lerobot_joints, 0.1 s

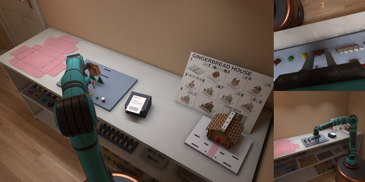R joints -31 2 111 0 66 49, 564 307 30, 0 0 -100, 31 95 0, 34. Camera -227 -277 959, 66 21 -72, 25 -97 -5
{"j1.pos": -31.4, "j2.pos": 2.0, "j3.pos": 111.5, "j4.pos": 0.0, "j5.pos": 66.5, "j6.pos": 49.2, "grip.pos": 31}

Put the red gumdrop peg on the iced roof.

{"j1.pos": -31.4, "j2.pos": 2.1, "j3.pos": 111.4, "j4.pos": 0.0, "j5.pos": 66.6, "j6.pos": 49.2, "grip.pos": 0}
